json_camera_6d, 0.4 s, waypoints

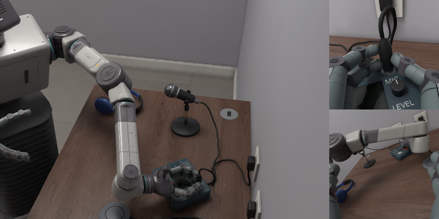R -422 75 1271, 98 -2 18, 11 88 -47, 126, tips 0 -75 146, 12 74 147, -12 74 147. L 100 230 1366, 95 -2 32, 23 73 -64, 12, tips 0 18 144, 12 -14 146, -12 -9 146. Camera 1088, 3 -79 -61
{"right": {"position": [-0.422, 0.075, 1.271], "rotation": [0.151, -0.477, -0.866, 0.107, 0.878, -0.466], "gripper": 0.126, "thumb": [0.000, -0.075, 0.146], "index": [0.012, 0.074, 0.147], "middle": [-0.012, 0.074, 0.147]}, "left": {"position": [0.100, 0.230, 1.366], "rotation": [0.217, -0.680, -0.701, 0.230, 0.733, -0.640], "gripper": 0.012, "thumb": [0.000, 0.018, 0.144], "index": [0.012, -0.014, 0.146], "middle": [-0.012, -0.009, 0.146]}}

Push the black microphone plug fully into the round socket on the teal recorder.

{"right": {"position": [-0.420, 0.075, 1.271], "rotation": [0.151, -0.480, -0.864, 0.107, 0.877, -0.468], "gripper": 0.126, "thumb": [0.000, -0.075, 0.146], "index": [0.012, 0.074, 0.147], "middle": [-0.012, 0.074, 0.147]}, "left": {"position": [0.101, 0.243, 1.377], "rotation": [0.229, -0.671, -0.705, 0.225, 0.741, -0.632], "gripper": 0.000, "thumb": [0.000, -0.013, 0.127], "index": [0.012, 0.009, 0.134], "middle": [-0.012, 0.016, 0.132]}}
